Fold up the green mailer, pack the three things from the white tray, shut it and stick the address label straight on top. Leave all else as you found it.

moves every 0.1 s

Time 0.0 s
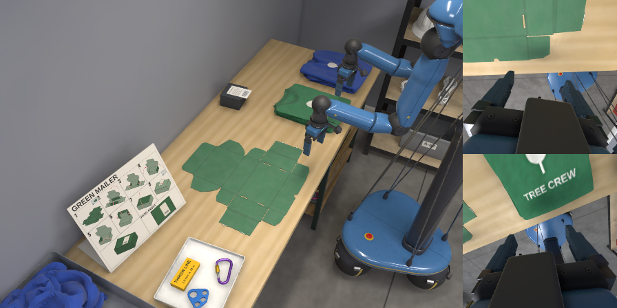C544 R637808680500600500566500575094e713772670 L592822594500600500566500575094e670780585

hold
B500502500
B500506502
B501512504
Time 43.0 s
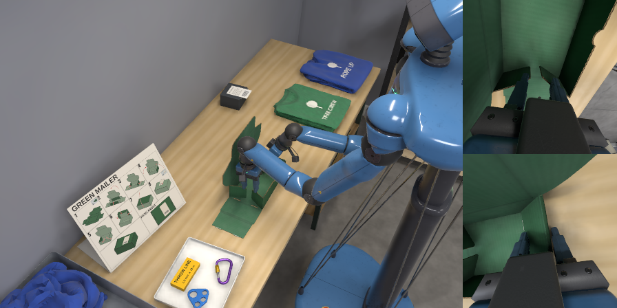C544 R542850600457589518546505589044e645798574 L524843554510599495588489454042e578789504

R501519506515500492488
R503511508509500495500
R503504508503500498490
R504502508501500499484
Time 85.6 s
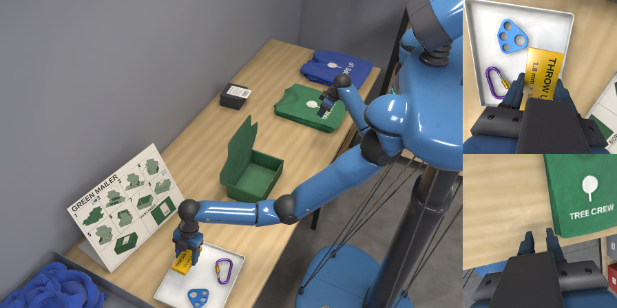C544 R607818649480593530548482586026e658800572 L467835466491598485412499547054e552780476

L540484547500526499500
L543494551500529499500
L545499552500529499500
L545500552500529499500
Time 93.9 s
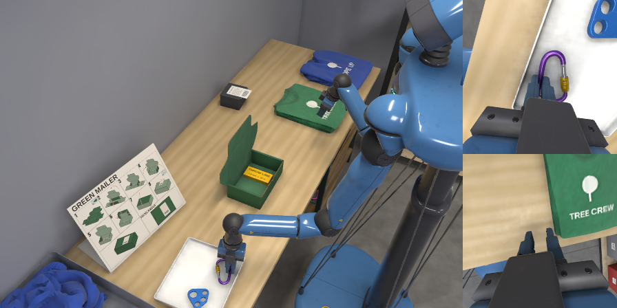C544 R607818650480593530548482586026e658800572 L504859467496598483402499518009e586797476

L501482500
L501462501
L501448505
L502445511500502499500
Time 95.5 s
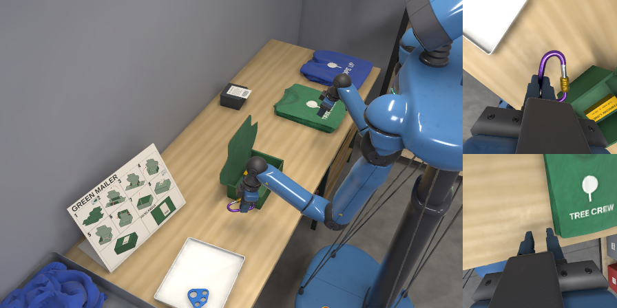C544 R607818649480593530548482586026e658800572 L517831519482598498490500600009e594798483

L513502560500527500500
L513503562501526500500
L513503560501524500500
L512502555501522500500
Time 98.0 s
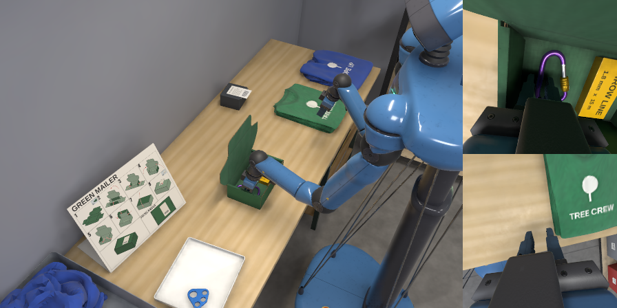C544 R607818650480593530548482586026e658800572 L522859559485599508545500589023e587794498

hold
hold
hold
L500489500
L500476500
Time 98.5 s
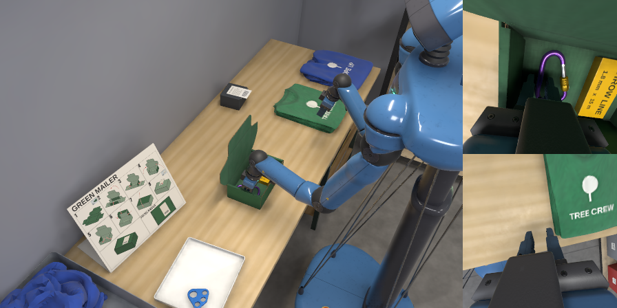C544 R607818650480593530548482586026e658800572 L522857559485599508545500589023e587794498

L500463500
L500454498500500500540
L498454493500500500540
L495460483500500500540
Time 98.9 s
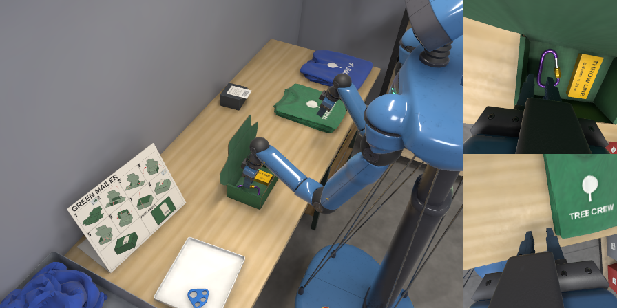C544 R607818650480593530548482586026e658800572 L522839558485599508545500589023e587794498

L489472464500503500540
L484484446499506500540
L482493437499507500540
L481499435500507500537
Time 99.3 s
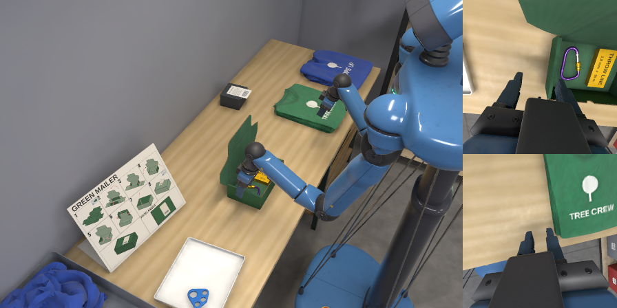C544 R607818650480593530548482586026e658800572 L516831541485598509551500586064e588796490

L480502435500507500500
L479502436499508500500
L477503437499510500500
L475505437499511500500
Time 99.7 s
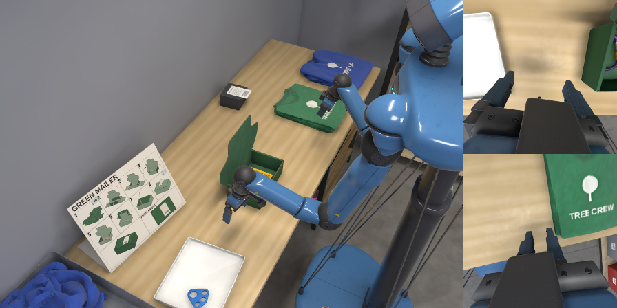C544 R607818650480593530548482586026e658800572 L506831509487598511563499578094e588797482

L474506437499511500500
L474506437499511500500
L473506437499511500500
L473506437500511501500
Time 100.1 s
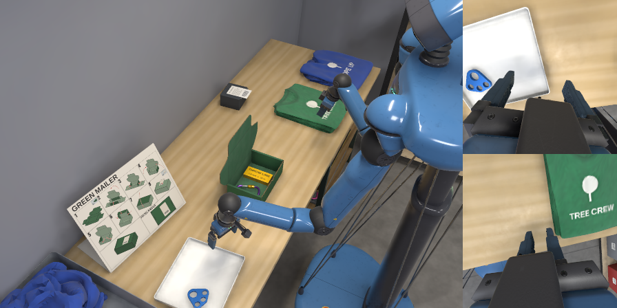C544 R607818650480593530548482586026e658800572 L495834482489599513575499566094e579794475

L474505437500511501500
L474505437499511500500
L475505441499510500500
L477505445499509501500
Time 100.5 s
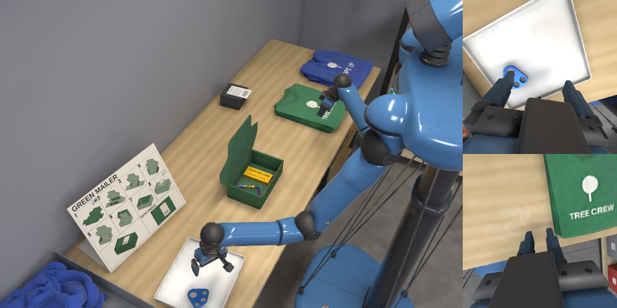C544 R607818650480593530548482586026e658800572 L484836455492598515585499553094e566788465

L481504454499508501500
L486502466499506500500
L493501481499503500500
hold
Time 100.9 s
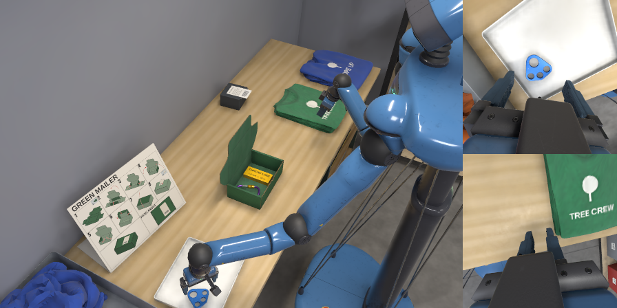C544 R607818649480593530548482586026e658800572 L477838440493599516590499545094e557781457

hold
hold
L499516501
L498533503500500501500
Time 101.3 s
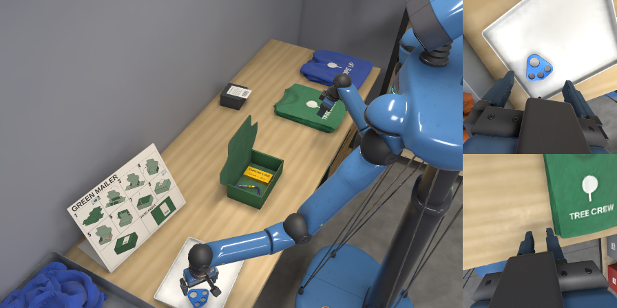C544 R607818650480593530548482586026e658800572 L477841440493599515589500545094e557781458

L498539503
L499537502
L499529501
L500520500
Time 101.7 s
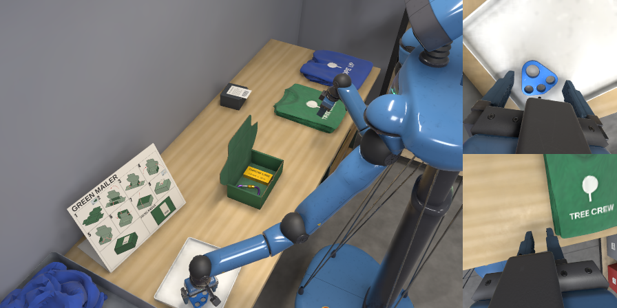C544 R607818650480593530548482586026e658800572 L477857441492599515590500545094e555779457

L501509499
L501502499
L500500500
L500500500500500500460
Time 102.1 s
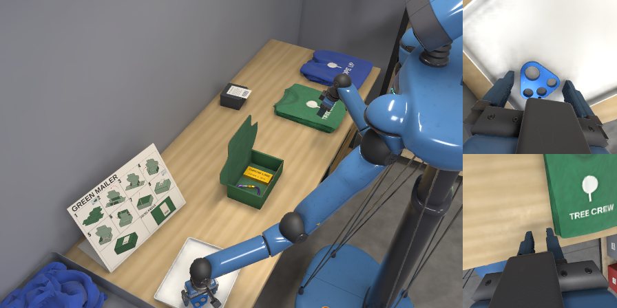C544 R607818650480593530548482586026e658800572 L477859441492599515590501545094e554779457

L500499500500500500460
L500500500500500500460
L500500500500500500460
L500500500500500500460
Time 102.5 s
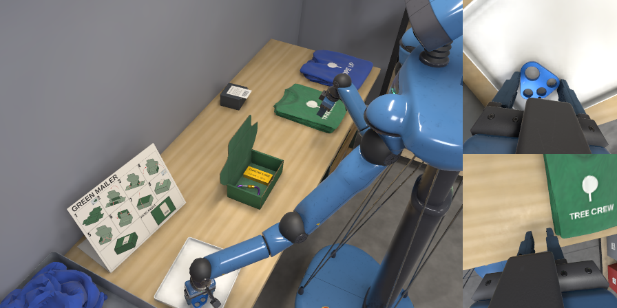C544 R607818650480593530548482586026e658800572 L477859441492599515590501545073e554778457

L500500500500500500490
L500500500500500500490
L500500500500500500490
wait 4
L500480500
L501459501
L503446506
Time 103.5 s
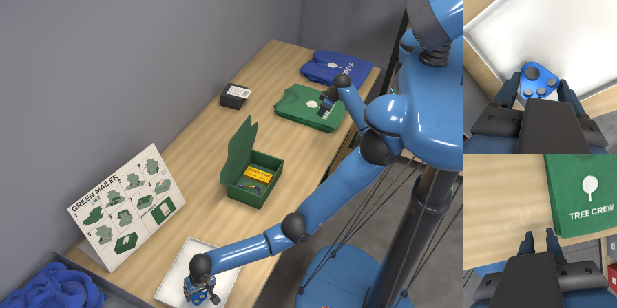C544 R607818649480593530548482586026e658800572 L477851441492599515590501545073e557781458

L507443515
L514456533501496499500
L521474550501492499500
L525488559500490500500
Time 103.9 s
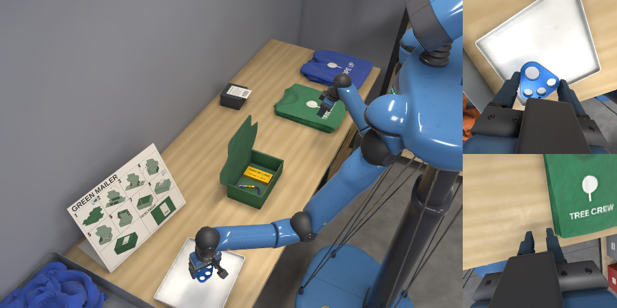C544 R607818649480593530548482586026e658800572 L483832454491599515587501550073e565787465

L527496562500490500500
L528499563501490499500
L527499562501489500500
L527499562501489500500
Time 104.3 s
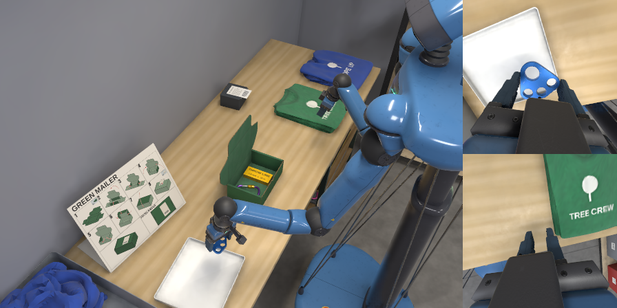C544 R607818650480593530548482586026e658800572 L494831481488599512577501564073e578794475

L527499562501490500500
L527500562501490499500
L527500562501490499500
L526500563501491500500
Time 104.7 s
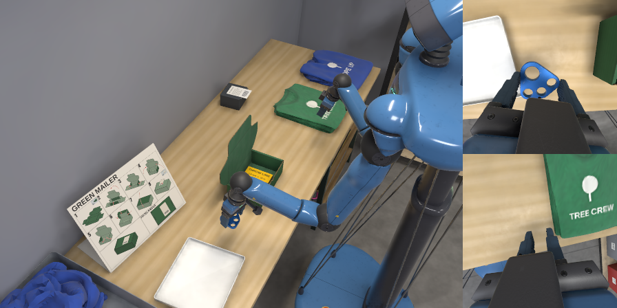C544 R607818650480593530548482586026e658800572 L506831508487599511566501575073e587797482

L526500563501492500500
L526501562501493500500
L525501563501494500500
L525501563500495500500
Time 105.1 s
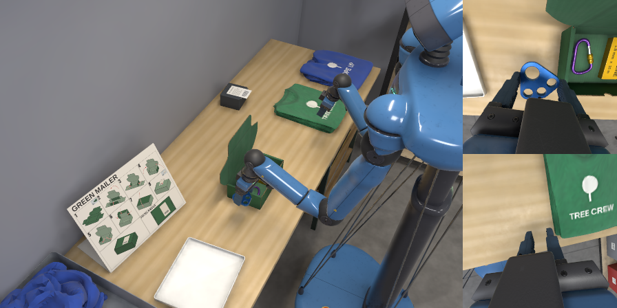C544 R607818650480593530548482586026e658800572 L517831536485598509557501582073e590797488

L525502563500495500500
L525502563501495500500
L525501563501495500500
L524501560501495499500
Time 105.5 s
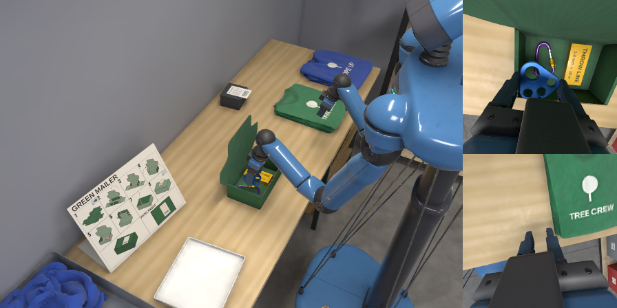C544 R607818650480593530548482586026e658800572 L528832563484598507551502586073e588794500

L522501556501495499500
L518501546501496500500
L514500534501497500500
L508499518
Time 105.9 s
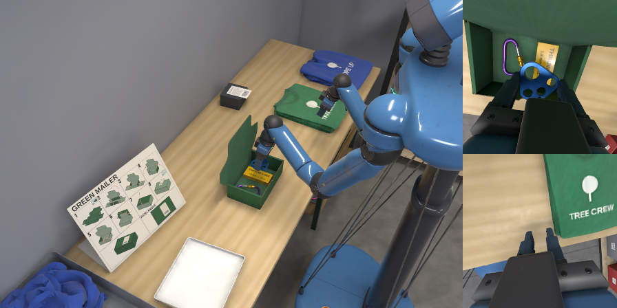C544 R607818650480593530548482586026e658800572 L536833583484599507545501589073e587789512

L503499506
hold
hold
L495514502
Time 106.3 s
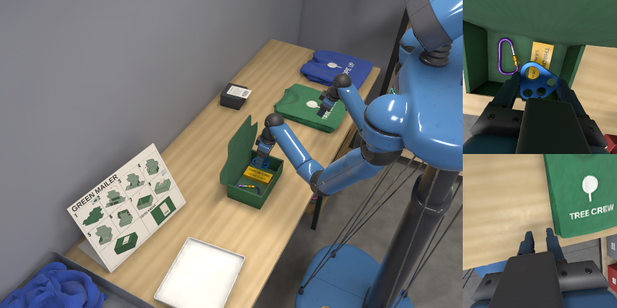C544 R607818649480593530548482586026e658800572 L537833585485599508545500589073e587789513

L490529505
L492536504
L497537501
L500531500
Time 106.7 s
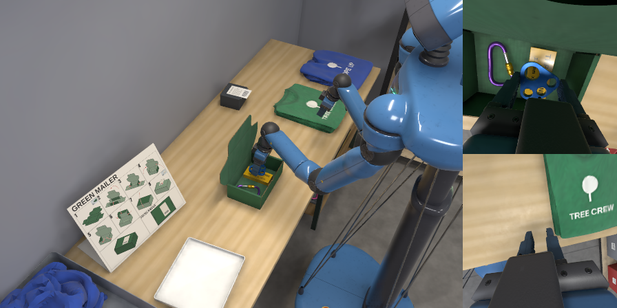C544 R607818650480593530548482586026e658800572 L534846586485599507545500589073e585788514

L500522500501500501514
L500511500
L501503499
hold
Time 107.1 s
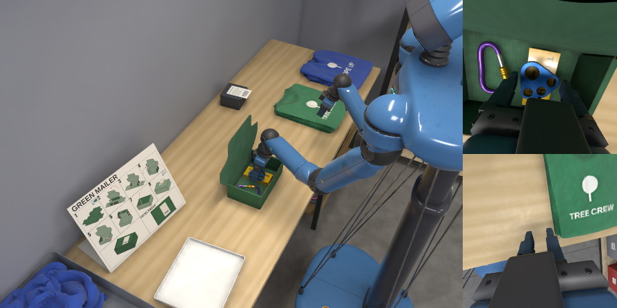C544 R607818650480593530548482586026e658800572 L534854586484598508545500589081e585788514

hold
hold
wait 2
R488499494499492500514 L500489500
R475499488497483501500 L500478500
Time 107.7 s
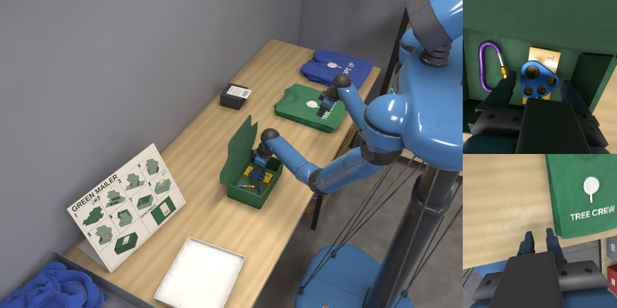C544 R607818649480593530546483587026e658800573 L534854586484598508545500589087e585788514

R468499486497479501500 L500473500
R466499485497478501500 L499471499
R467499484496478501500 L497466495
R467499484496478502500 L494463487500502500460
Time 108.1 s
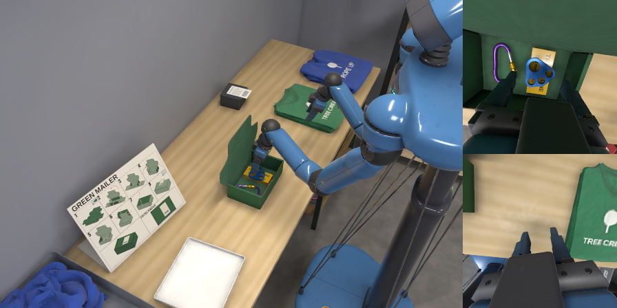C544 R591818642470594515513488599040e653799578 L533839585484598508545500589087e585788513

R467498484496477502500 L488467472502512501460
R468498484496477502500 L481474457504523502460
R468498484497478501500 L477481447504528503500
R467498484497478501500 L476486444505530504460
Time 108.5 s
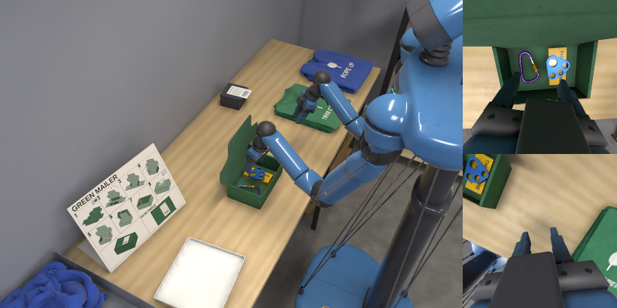C544 R576817635466594499478494597040e646798585 L526826568485597518569497572066e586793501

R467498485496478502500 L476489443505531504500
R468498487496478502500 L476489444505531505500
R467498491498478503500 L476488445505530505500
R466498494499478504500 L475488446505530504500
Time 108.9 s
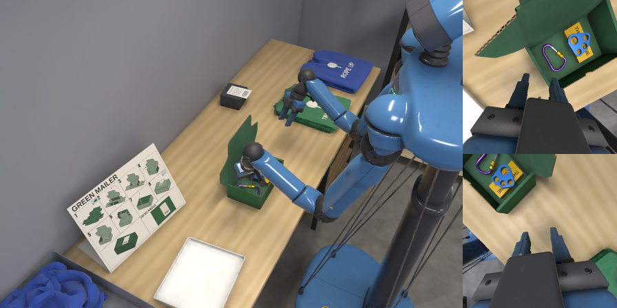C544 R561817629466593482446497584040e636794592 L515821543490594533595499533040e586796489

R465497496498477504500 L470488455504531503500
R464496499497477503500 L463488469504531502500
R465496503498479502500 L461490494505531502500
R468497505498481501500 L464493514505530502500
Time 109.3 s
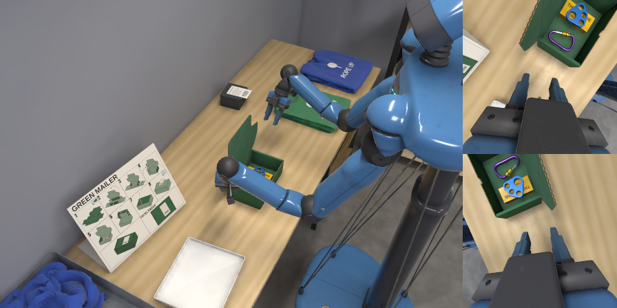C544 R545815629471590468421496561040e622787601 L500816531505591542599502485040e570790487

R475497505497484499500 L471495522503526499500
R482497505497488498500 L479495520502521497500
R491498502498493499500 L490496512501512498500
L498498504
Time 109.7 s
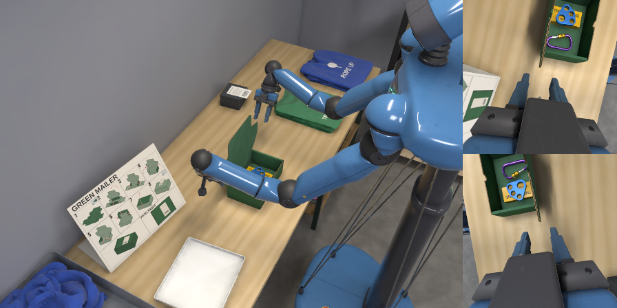C544 R537815631480589460411500545040e611778607 L491814538520589541590500456040e554779492

R501498499
hold
L500500500500500500500
hold
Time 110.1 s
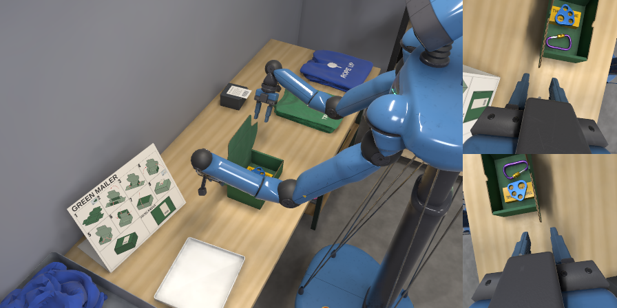C544 R537814630480589459410500545040e611778607 L491814538520589541589500455040e554779492

R497502495501500500500 L502502506499500500500
R493504485502500499500 L508504516498500501500
R491505480502501499474 L511504521497500501474
R492504482502501499500 L510504519498500501500
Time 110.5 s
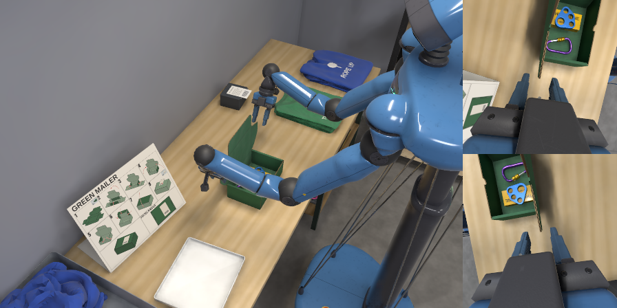C544 R534816625481590461411500545040e611779604 L493816544520590538589499455040e555780495

R494503488501500500460 L506503513499500501460
R497501495 L503501506
R500500499500500500500 L501500501
hold
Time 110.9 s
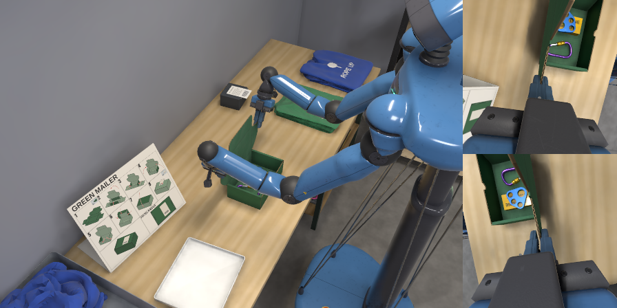C544 R533817622481591462411500545003e610779602 L495816548519591538589500455002e557780497

hold
hold
R502499500500503500500 L502500499500497500500
R505499498501509501500 L505500498500491501500
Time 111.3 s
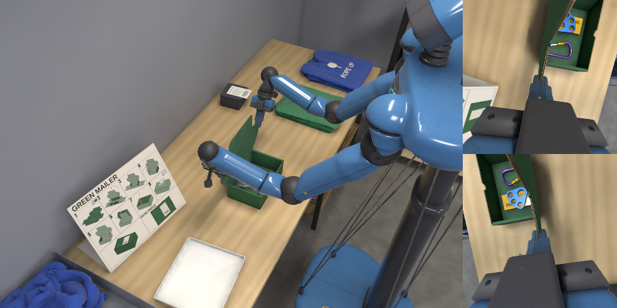C544 R533817622480591463412500547002e611780602 L495816548518591538590500457002e557781497

R508500495501516502500 L509500496501484501500
R511500493501522502500 L513500495501478502500
R512500491501525503500 L515501496502475502500
R512501489501526503500 L516501497502474502500
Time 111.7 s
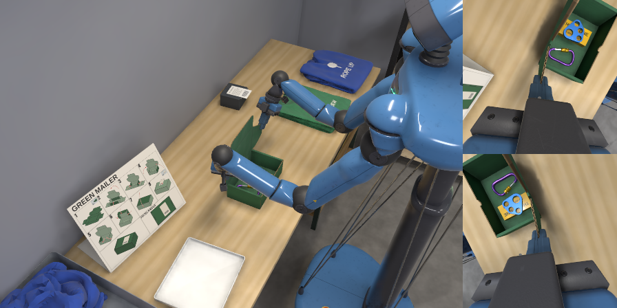C544 R537817619467590472430496571002e621788595 L500817546503590543599504486002e569789492

R511501488500527503500 L516501498502473501500
R509501487500527503500 L515502500502473501500
R508501487500527503500 L515502502503473501500
R507502486499526503500 L515502503503474501500
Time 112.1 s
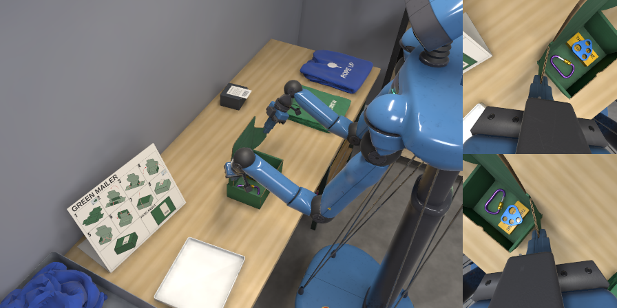C544 R541817613454588489465494594002e634795585 L507817546482588544596506528002e584795488

R505502486499526504500 L515503504503474501500
R504502486499526504500 L514503505504474501500
R502502486498526504500 L514503507504474501500
R501502485498527504500 L513503508504474500500
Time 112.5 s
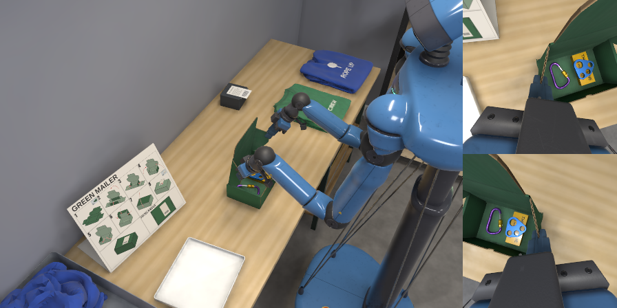C544 R543818607448585508506495600002e644798577 L513818548463585537576505564002e596798485

R500502486498526504500 L511503508504475500500
R499502487498523504500 L510503508504477500500
R500503489499519506500 L509504507506481502500
R504507490501514510500 L511508503507486507500
